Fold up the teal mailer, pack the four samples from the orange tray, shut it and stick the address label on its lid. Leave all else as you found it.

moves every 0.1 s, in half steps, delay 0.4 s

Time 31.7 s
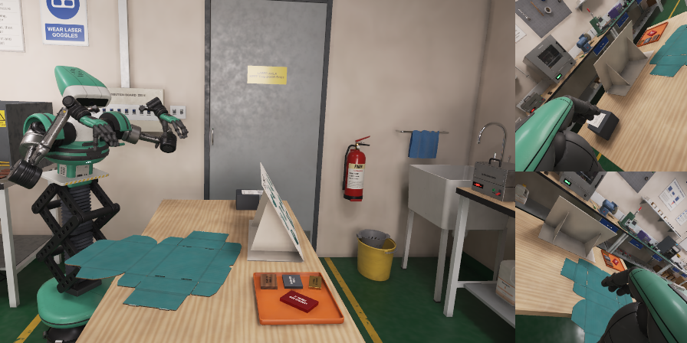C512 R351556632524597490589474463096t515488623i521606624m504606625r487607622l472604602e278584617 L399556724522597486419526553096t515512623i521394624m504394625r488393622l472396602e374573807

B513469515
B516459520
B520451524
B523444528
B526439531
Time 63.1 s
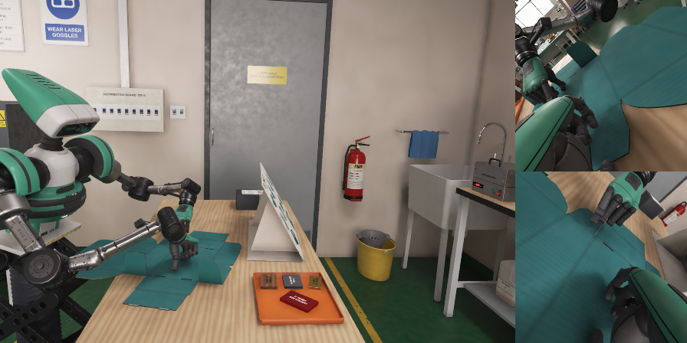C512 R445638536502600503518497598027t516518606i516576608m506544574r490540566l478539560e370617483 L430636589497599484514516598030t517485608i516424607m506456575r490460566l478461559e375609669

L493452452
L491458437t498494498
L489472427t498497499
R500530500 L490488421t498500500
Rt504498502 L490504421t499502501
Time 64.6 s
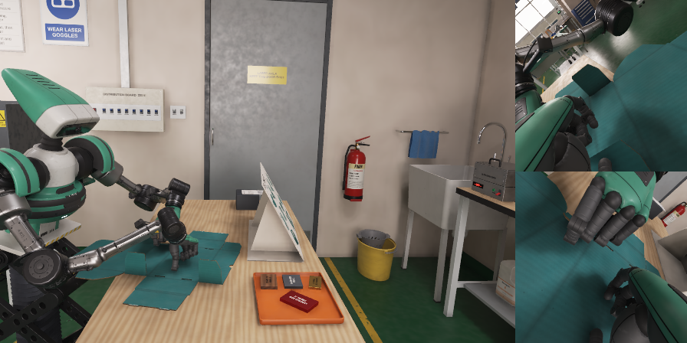C512 R445638536502600503518497598027t517518606i516576608m506544574r490540566l478539560e370616483 L424630558497599484514516598027t515483606i516424607m506456575r490460566l478461559e387615652

L510430531
Rt502496502 L516432542t500499500
L533430549500498502500
L555442547500494502500
L583476542500488500500
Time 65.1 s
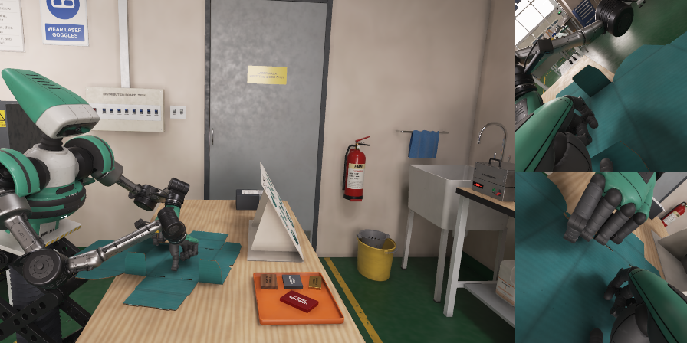C512 R445638536502600503518496598027t517518606i516576608m506544574r490540566l478539560e370616483 L424627559497599484514517598028t516483607i516424607m506456575r490460566l478461559e387615653

L604510534500486500500
L613528530500486500500
Rt502497502 L615530530500484500500
L615528530502484500500
L615528530502484500500
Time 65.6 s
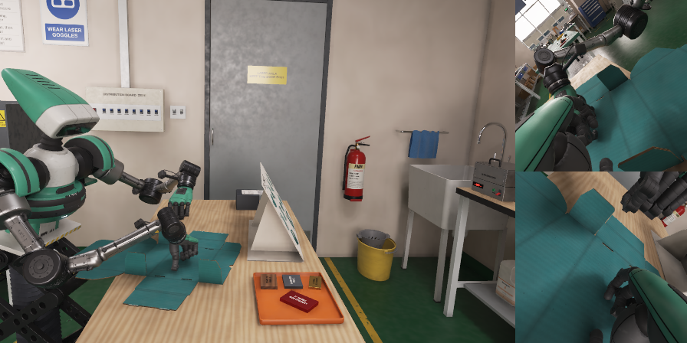C512 R445638536502600503518496598027t516518606i516576608m506544574r490540566l478539560e370616483 L436614571498599483509517598027t516483607i516424607m506456575r490460566l478461559e391608656

L615528530502484500500
L611532529500484498500
L602540526502486498500
L583552522502488498500
L551564513
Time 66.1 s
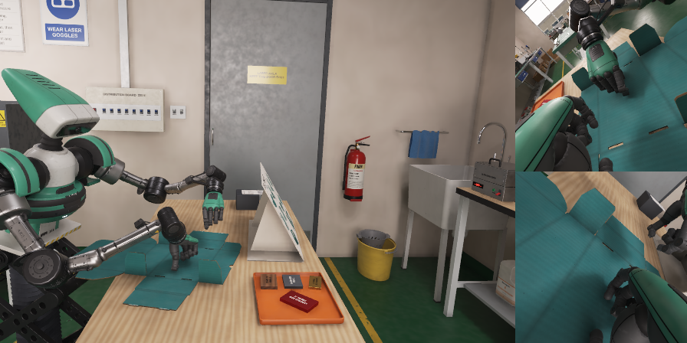C512 R445638536502600503518496598027t516518606i516576608m506544574r490540566l478539560e370617483 L464620578499599483496517598027t516482607i516424607m506456575r490460566l478461559e398605649

L521566504
L506552497
L503530493
L501514486
L498508480
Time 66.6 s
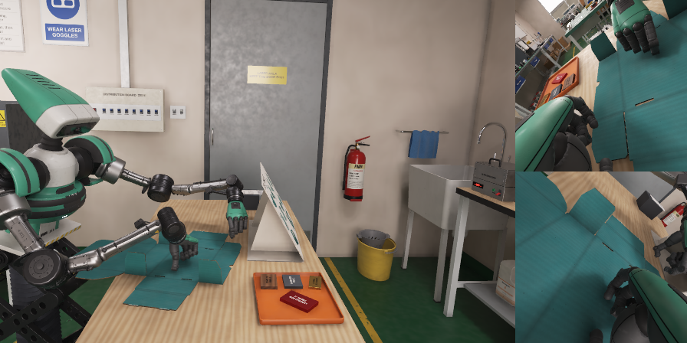C512 R445638536502600503518496598027t516518606i516576608m506544574r490540566l478539560e370617483 L483632584501599483487517598027t516482607i516424607m506456575r490460566l478461559e405600639

L498508478
L499508482t501500500
L499508484
Lt502498499
Lt502497499
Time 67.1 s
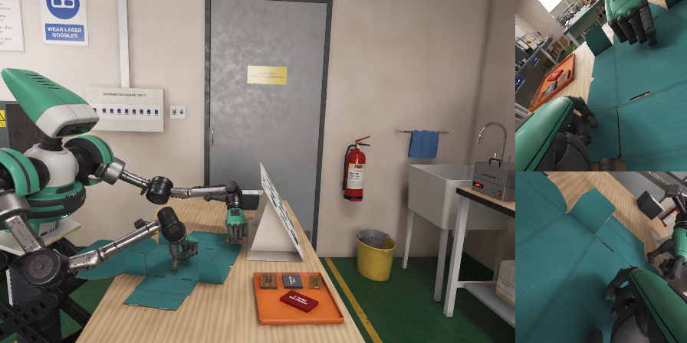C512 R445638536502600503518496598027t516518606i516576608m506544574r490540566l478539560e370617483 L483636581502599484487517598028t515483607i516424607m506456575r490460566l478461559e404602637

Lt503497499
Rt503498502 Lt503496499
L500498488e501496504
L498484488t503495498
L497468484t504495498
Rt502498502 L496460478
L496456468t504495497
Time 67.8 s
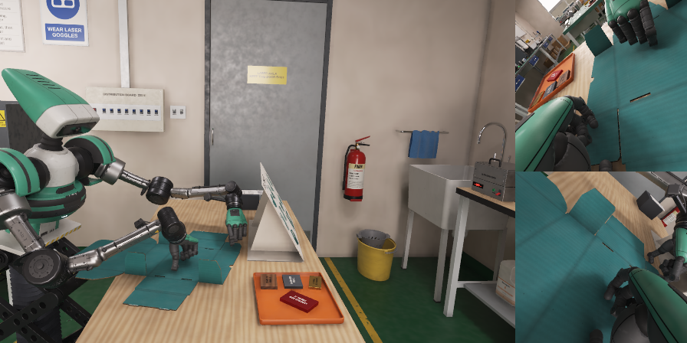C512 R445638536502600503518496598028t516517607i516576608m506544574r490540566l478539560e370617483 L483636581502599484487516598029t515484607i516424607m506456575r490460566l478461559e404602637

L494454456t505495497
L492458443
Rt502498502 L490470431
Rt502498502 L488484423
L487500419t503502501
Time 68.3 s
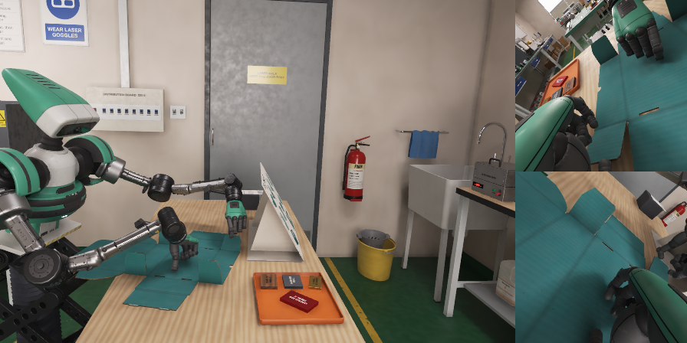C512 R445638536502600503518497598027t517518606i516576608m506544574r490540566l478539560e370616483 L483626579502599483487517598027t515482606i516424607m506456575r490460566l478461559e405599638

Rt502497502 L488518423t502503502
Rt501497502 L489526431t500503502
L492538447t499503501
Rt501497502 L496544458t498502501i500502500
L502548467500496500500t498499501m500500499
